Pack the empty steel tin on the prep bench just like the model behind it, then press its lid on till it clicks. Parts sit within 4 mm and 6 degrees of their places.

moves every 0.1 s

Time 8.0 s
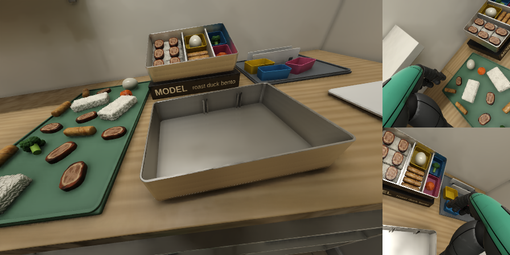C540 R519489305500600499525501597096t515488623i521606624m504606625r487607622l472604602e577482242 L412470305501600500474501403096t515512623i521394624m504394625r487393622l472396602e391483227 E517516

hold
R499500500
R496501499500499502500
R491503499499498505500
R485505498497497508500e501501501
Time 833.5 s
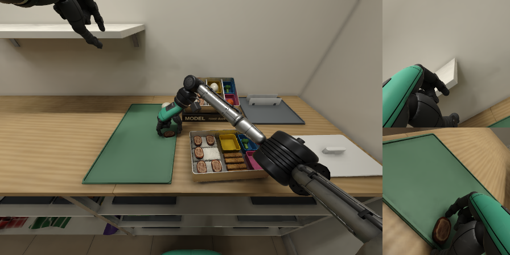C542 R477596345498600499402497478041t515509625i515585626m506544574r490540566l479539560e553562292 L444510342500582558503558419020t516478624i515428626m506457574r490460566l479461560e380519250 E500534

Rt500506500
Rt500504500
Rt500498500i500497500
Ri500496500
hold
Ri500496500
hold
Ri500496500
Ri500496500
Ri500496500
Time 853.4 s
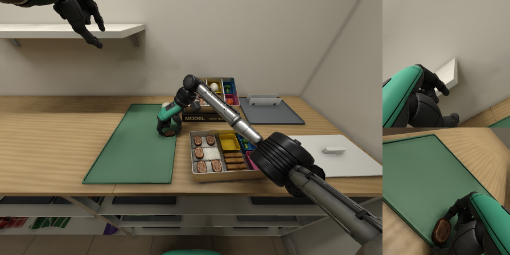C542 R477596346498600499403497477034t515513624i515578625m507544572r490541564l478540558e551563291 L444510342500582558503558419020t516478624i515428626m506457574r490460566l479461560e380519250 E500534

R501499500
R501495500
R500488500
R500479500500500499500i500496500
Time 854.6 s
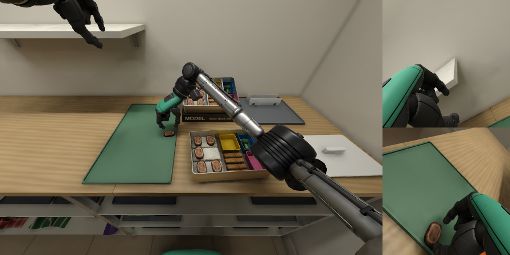C542 R477587346499600499403499476022t515519624i515569625m507544574r490540566l479539559e550559293 L444510342500582558503558419020t516478624i515428626m506457574r490460566l479461560e380519250 E500534

Rt500504500
R500498500t500504500i500495500
R500494500t500504500i500495500
R500489500t500504500i500495500
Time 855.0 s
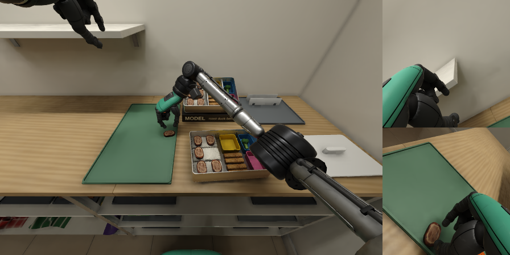C542 R477585346499600499403499476015t515524624i515563625m507544574r490540566l479539559e550558293 L444510342500582558503558419020t516478624i515428626m506457574r490460566l479461560e380519250 E500534

R500484500t500504500i501495500
R499484500t500498500i500508500
R497490500t500492500i500515500
R496497499t500486500i499520500
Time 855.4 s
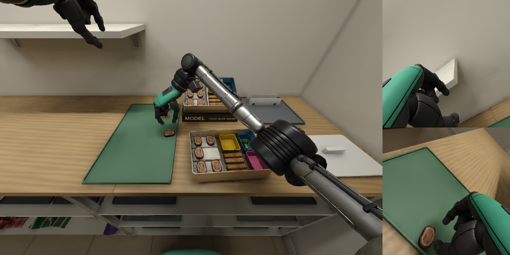C542 R476581346499600499403498476022t515521624i516571626m507544574r490540566l479539559e549556294 L444510342500582558503558419020t516478624i515428626m506457574r490460566l479461560e380519250 E500534

Rt500485500i500517500
Ri500511500
hold
hold
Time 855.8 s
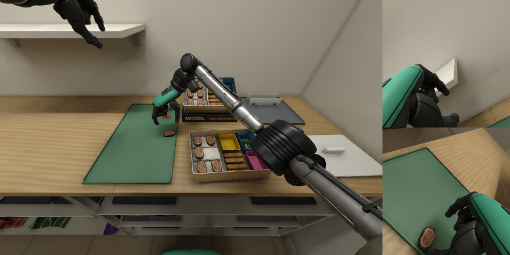C542 R476581346499600499403499476041t515509624i515585626m507544574r490540566l479539559e549556294 L444510342500582558503558419020t516478624i515428626m506457574r490460566l479461560e380519250 E500534

R502506500500501500500
R504512500500502501500
R504519500
R502522500
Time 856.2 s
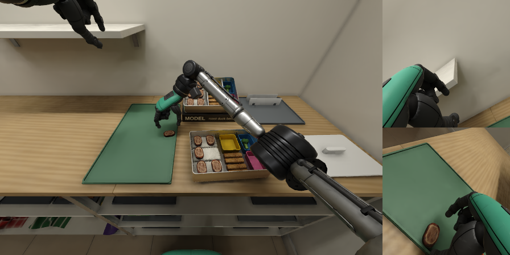C542 R477586346498600499402498478041t515508624i515585626m507544574r490540566l479539559e550559293 L444510342500582558503558419020t516478624i515428626m506457574r490460566l479461560e380519250 E500534

R500524500
R500523500
R500519500
R500513500
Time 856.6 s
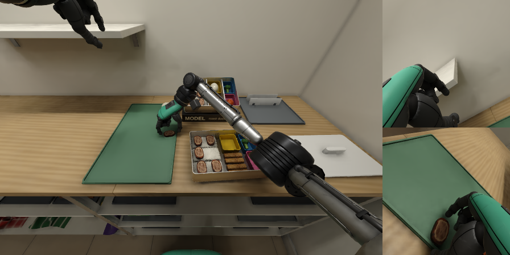C542 R477595346498600499402498478041t515508624i515585626m507544574r490540566l479539559e551563291 L444510342500582558503558419020t516478624i515428626m506457574r490460566l479461560e380519250 E500534

R500506500
hold
hold
Rt500506500i500496500
hold
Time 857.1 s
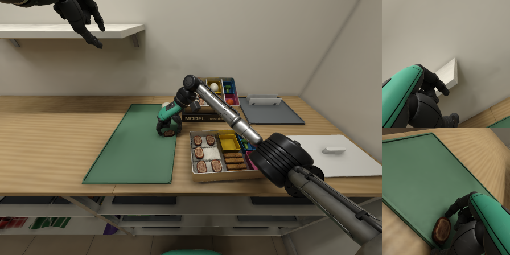C542 R477596346498600499402497478038t515511624i515585626m507544574r490540566l479539559e550563291 L444510342500582558503558419020t516478624i515428626m506457574r490460566l479461560e380519250 E500534

Rt500506500i500496500
Rt500499500i500496500
Ri500495500
hold
Ri500495500
Ri500495500
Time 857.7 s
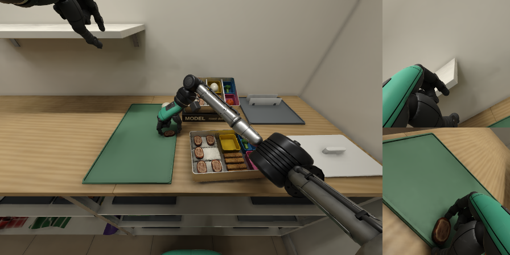C542 R477596346498600499402497478036t515511624i515580626m507544574r490540566l479539559e551563291 L444510342500582558503558419020t516478624i515428626m506457574r490460566l479461560e380519250 E500534

hold
Ri500495500
Ri500495500
Rt500502500i500497500r500500499
Rm500499499r500501498l500500499
Rt500503500i501497499m500499498
Rl500500498
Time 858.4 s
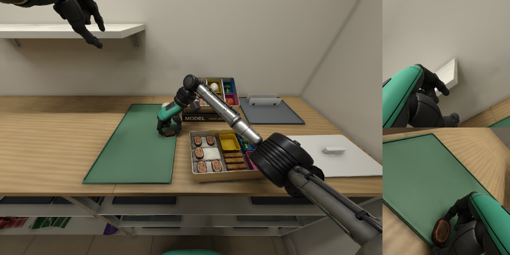C542 R477596346498600499402497478033t515513624i515578625m507543573r490541565l479540559e550563291 L444510342500582558503558419020t516478624i515428626m506457574r490460566l479461560e380519250 E500534

Rm500500498r500500499
Rr500500499
R501497500
R501492500
R500483500500500499500
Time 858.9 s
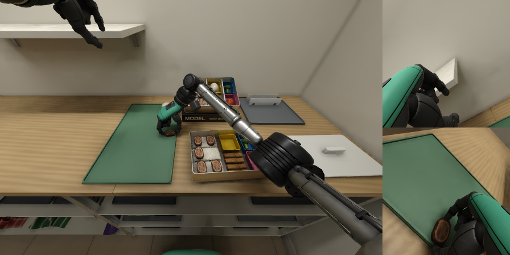C542 R477594346498600499402498478032t515514624i515578625m507543571r490540564l479540557e551563291 L444510342500582558503558419020t516478624i515428626m506457574r490460566l479461560e380519250 E500534

R500476500i500497500
R500477499t500501500i500497500
R500487499
Ri500501500m500500503r500500502l500500502
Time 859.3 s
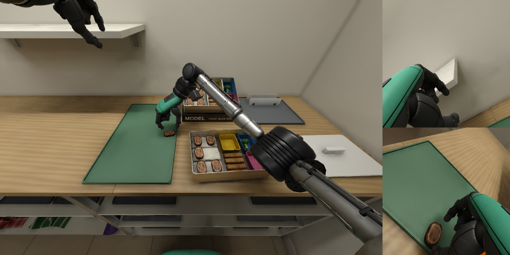C542 R477587346499600499402499478029t515514624i515574625m507543571r490540564l479540557e550560293 L444510342500582558503558419020t516478624i515428626m506457574r490460566l479461560e380519250 E500534

Rt500505500i500496500
hold
Rt500505500r500500501
Rt500505500i500497500
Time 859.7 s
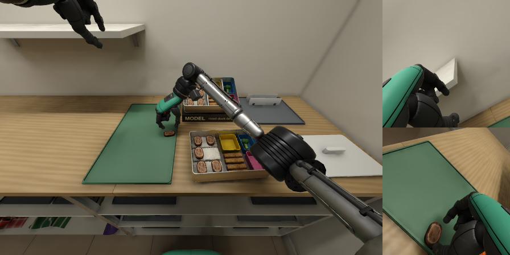C542 R477587346499600499402499478023t515519624i516571625m507543574r490540566l478539559e550560292 L444510342500582558503558419020t516478624i515428626m506457574r490460566l479461560e380519250 E500534

Rt500504500i500497500
R500499500t500504500i500497500
R500495500t500505500i500497500
R500491500i499497500
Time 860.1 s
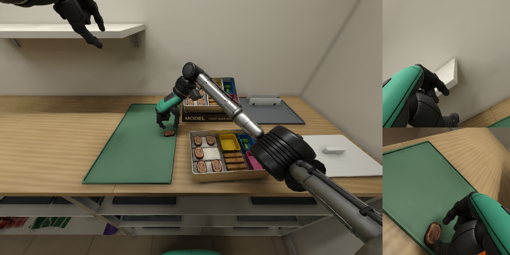C542 R477586346499600499402499478017t516524625i516568625m507543574r490540566l478540559e550559293 L444510342500582558503558419020t516478624i515428626m506457574r490460566l479461560e380519250 E500534

R500486499t499505500i499497500
R500483499t500497500i500504500
R498487500t500491500i500510500
R496495500500500499500t500485500i500516500
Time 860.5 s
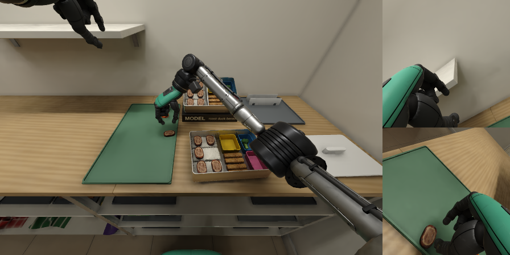C542 R477580346499600499402499478018t515524625i515570625m507543574r490540566l478540559e549557293 L444510342500582558503558419020t516478624i515428626m506457574r490460566l479461560e380519250 E500534

R497500500t500485500i500515500
hold
hold
hold
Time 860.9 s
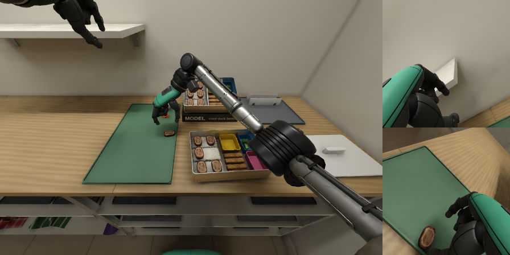C542 R476580346500600499402499478040t515509625i515585625m507543574r490540566l478540559e549556293 L444510342500582558503558419020t516478624i515428626m506457574r490460566l479461560e380519250 E500534

R502506500500500502500
R503512500500501502500
R503519500500501502500
R502522500
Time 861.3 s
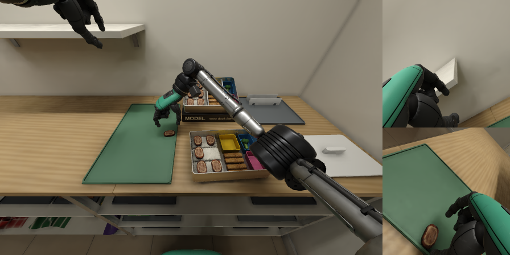C542 R477585346497600499402497479041t515509625i515585625m507543574r490540566l478540559e550559293 L444510342500582558503558419020t516478624i515428626m506457574r490460566l479461560e380519250 E500534

R501524500
R500523500
R499518500
R499513499
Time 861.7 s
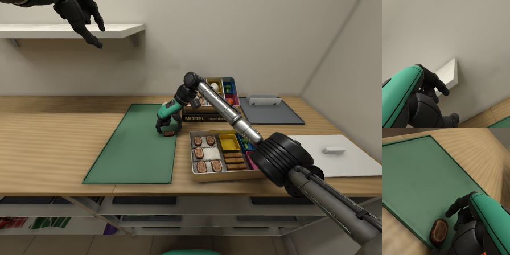C542 R477594346497600499402497479041t515509625i515585625m507543574r490540566l478540559e550564291 L444510342500582558503558419020t516478624i515428626m506457574r490460566l479461560e380519250 E500534

R500506500
hold
hold
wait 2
R500500499
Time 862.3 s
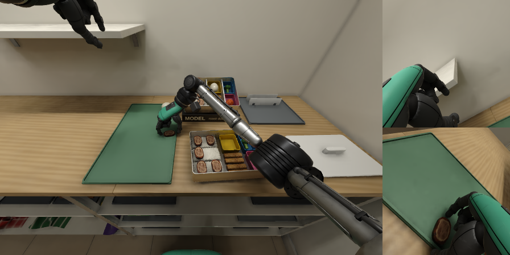C542 R477596346497600499402497479041t515509625i515585625m507543574r490540566l478540559e550564291 L444510342500582558503558419020t516478624i515428626m506457574r490460566l479461560e380519250 E500534

Rt500503500i500497500
R500501500t500505500i500494500
hold
Rt500504500i500495500
Rt500499500i500495500
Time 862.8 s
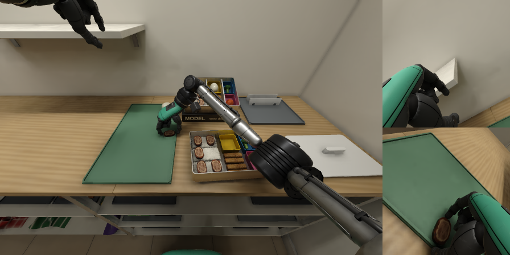C542 R477596346497600499402497479036t515511625i515581625m507543574r490540566l478540559e550564291 L444510343500582558503558419020t516478624i515428626m506457574r490460566l479461560e380519250 E500534

Ri500495500
Ri500495500
Ri500495500
Ri500495500
Ri500495500
Ri500495500
Ri500495500
hold
Ri501494500
hold
Rt500502500i501497500m500500499r500500499
Rm500500498l501500499
Rt500503500r500500498
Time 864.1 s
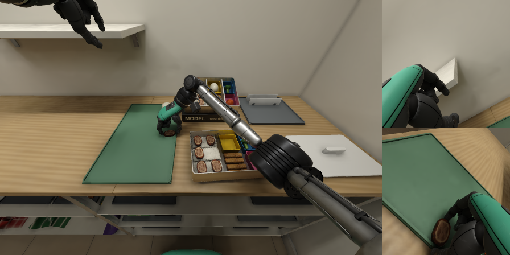C542 R477596346496600499402496479035t515511625i515578626m507543573r490540565l479539559e550564291 L444510342500582558503558419020t516478624i515428626m506457574r490460566l479461560e380519250 E500534

Ri500496500m500500498l501500498
Rl500500499
Rr500500499
R501500500i501495499
R501496500500500499500
R501489500
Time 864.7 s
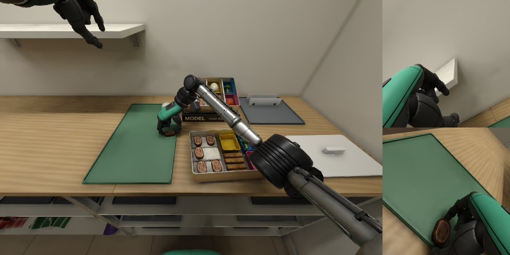C542 R477595346497600499402497479033t515512625i515577626m507543572r490540564l479539558e550564291 L444510342500582558503558419020t516478624i515428626m506457574r490460566l479461560e380519250 E500534

R500479500500500498500t500502500
R500473500i500497500
R500477499t500502500i500498500
R500488499500500499500i500498500
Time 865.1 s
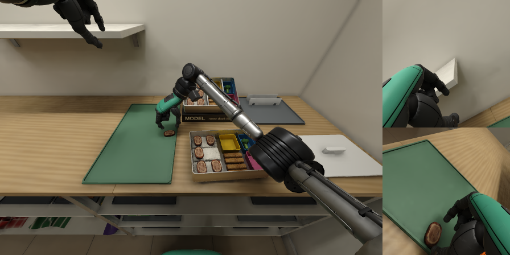C542 R477586346499600499402499479030t516514625i515573625m507543572r490540564l479539558e550560292 L444510342500581558503558419020t516478624i515428626m506457574r490460566l479461560e380519250 E500534

R500497500t499503500m499500503r500500502l500500502
Rt499505500i499496500
Rt499506500m500500502r500500502
Rt500506500i500496500
